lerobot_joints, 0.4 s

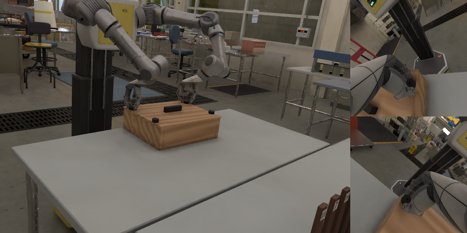R joints 88 35 -121 68 -44 82 24, 545 -162 124, -3 -1 -100, -99 -11 3, 21, tips 16 32 134, 25 70 135, 7 69 135, -11 43 70. L joints 83 43 -117 70 -32 71 46, 562 162 125, -3 -1 -100, 86 51 -3, 24, tips 15 -31 135, 26 -72 135, 6 -70 136, -11 -44 71. Torso joints 797. Base. Camera 1680 -981 529, -69 66 -30, 67 74 10
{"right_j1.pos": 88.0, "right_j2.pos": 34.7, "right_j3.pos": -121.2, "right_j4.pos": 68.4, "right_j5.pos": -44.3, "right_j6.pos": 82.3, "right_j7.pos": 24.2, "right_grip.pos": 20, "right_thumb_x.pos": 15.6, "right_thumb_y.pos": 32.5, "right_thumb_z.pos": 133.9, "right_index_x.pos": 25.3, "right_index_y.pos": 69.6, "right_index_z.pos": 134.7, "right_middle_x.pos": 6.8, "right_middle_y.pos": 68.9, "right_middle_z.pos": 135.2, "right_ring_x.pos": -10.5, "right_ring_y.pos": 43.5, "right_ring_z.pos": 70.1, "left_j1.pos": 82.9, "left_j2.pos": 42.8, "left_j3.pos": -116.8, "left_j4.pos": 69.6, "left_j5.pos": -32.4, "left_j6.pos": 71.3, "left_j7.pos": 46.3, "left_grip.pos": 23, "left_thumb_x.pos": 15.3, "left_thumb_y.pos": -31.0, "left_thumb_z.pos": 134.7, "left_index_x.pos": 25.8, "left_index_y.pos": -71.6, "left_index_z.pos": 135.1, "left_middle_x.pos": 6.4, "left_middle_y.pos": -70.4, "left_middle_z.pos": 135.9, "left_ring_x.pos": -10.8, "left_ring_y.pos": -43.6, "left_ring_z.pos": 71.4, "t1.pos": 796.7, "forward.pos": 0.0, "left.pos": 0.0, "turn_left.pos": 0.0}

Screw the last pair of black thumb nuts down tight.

{"right_j1.pos": 88.0, "right_j2.pos": 34.8, "right_j3.pos": -121.3, "right_j4.pos": 68.5, "right_j5.pos": -44.3, "right_j6.pos": 82.2, "right_j7.pos": 24.2, "right_grip.pos": 4, "right_thumb_x.pos": 19.7, "right_thumb_y.pos": 71.2, "right_thumb_z.pos": 116.8, "right_index_x.pos": 23.3, "right_index_y.pos": 51.4, "right_index_z.pos": 128.7, "right_middle_x.pos": 5.5, "right_middle_y.pos": 49.7, "right_middle_z.pos": 126.1, "right_ring_x.pos": -10.9, "right_ring_y.pos": 43.5, "right_ring_z.pos": 65.7, "left_j1.pos": 82.9, "left_j2.pos": 42.8, "left_j3.pos": -116.8, "left_j4.pos": 69.6, "left_j5.pos": -32.4, "left_j6.pos": 71.2, "left_j7.pos": 46.3, "left_grip.pos": 22, "left_thumb_x.pos": 15.2, "left_thumb_y.pos": -29.5, "left_thumb_z.pos": 134.6, "left_index_x.pos": 25.8, "left_index_y.pos": -66.5, "left_index_z.pos": 135.2, "left_middle_x.pos": 6.4, "left_middle_y.pos": -70.4, "left_middle_z.pos": 134.9, "left_ring_x.pos": -10.8, "left_ring_y.pos": -43.6, "left_ring_z.pos": 71.5, "t1.pos": 796.6, "forward.pos": 0.2, "left.pos": 0.0, "turn_left.pos": 0.0}
